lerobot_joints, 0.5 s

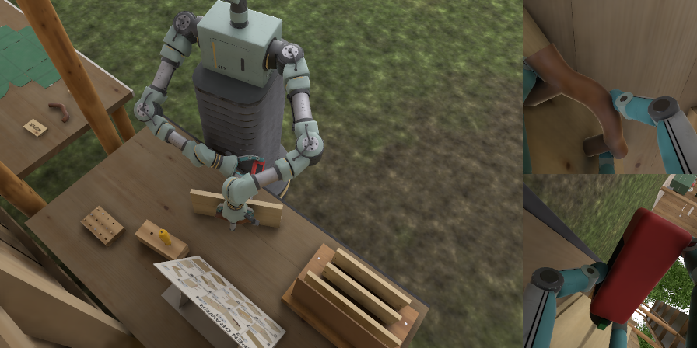R joints 58 11 -93 89 -78 34 115, 359 216 825, -26 87 -43, -6 43 90, 76, tips 0 -9 144, 59 39 150, -43 41 151. L joints 79 37 -88 79 -126 93 33, 591 241 846, 8 -5 -100, 95 32 5, 81, tips 0 5 145, 59 -28 147, -63 -42 147. Torso joints 357. Base. Camera 1077 547 2141, -48 -20 -86, -41 91 2
{"right_j1.pos": 58.0, "right_j2.pos": 10.7, "right_j3.pos": -93.0, "right_j4.pos": 88.6, "right_j5.pos": -78.1, "right_j6.pos": 33.6, "right_j7.pos": 115.2, "right_grip.pos": 54, "right_thumb_x.pos": 0.0, "right_thumb_y.pos": -9.4, "right_thumb_z.pos": 143.6, "right_index_x.pos": 58.6, "right_index_y.pos": 38.5, "right_index_z.pos": 149.8, "right_middle_x.pos": -43.2, "right_middle_y.pos": 40.6, "right_middle_z.pos": 150.6, "left_j1.pos": 78.7, "left_j2.pos": 37.3, "left_j3.pos": -88.3, "left_j4.pos": 78.7, "left_j5.pos": -126.4, "left_j6.pos": 92.8, "left_j7.pos": 32.6, "left_grip.pos": 57, "left_thumb_x.pos": 0.0, "left_thumb_y.pos": 5.0, "left_thumb_z.pos": 144.8, "left_index_x.pos": 59.2, "left_index_y.pos": -28.2, "left_index_z.pos": 147.3, "left_middle_x.pos": -62.6, "left_middle_y.pos": -41.9, "left_middle_z.pos": 147.3, "t1.pos": 357.4, "forward.pos": 0.0, "left.pos": 0.0, "turn_left.pos": 0.0}

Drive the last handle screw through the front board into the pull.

{"right_j1.pos": 58.1, "right_j2.pos": 10.8, "right_j3.pos": -92.6, "right_j4.pos": 88.4, "right_j5.pos": -78.1, "right_j6.pos": 32.9, "right_j7.pos": 115.4, "right_grip.pos": 44, "right_thumb_x.pos": 0.0, "right_thumb_y.pos": 23.3, "right_thumb_z.pos": 116.7, "right_index_x.pos": 37.6, "right_index_y.pos": 16.4, "right_index_z.pos": 152.4, "right_middle_x.pos": -28.0, "right_middle_y.pos": 10.2, "right_middle_z.pos": 149.9, "left_j1.pos": 78.4, "left_j2.pos": 37.4, "left_j3.pos": -88.3, "left_j4.pos": 79.7, "left_j5.pos": -126.9, "left_j6.pos": 93.0, "left_j7.pos": 34.7, "left_grip.pos": 47, "left_thumb_x.pos": 0.0, "left_thumb_y.pos": -24.8, "left_thumb_z.pos": 121.0, "left_index_x.pos": 30.0, "left_index_y.pos": -17.5, "left_index_z.pos": 148.9, "left_middle_x.pos": -35.1, "left_middle_y.pos": -17.7, "left_middle_z.pos": 150.8, "t1.pos": 357.5, "forward.pos": 0.0, "left.pos": 0.0, "turn_left.pos": 0.0}
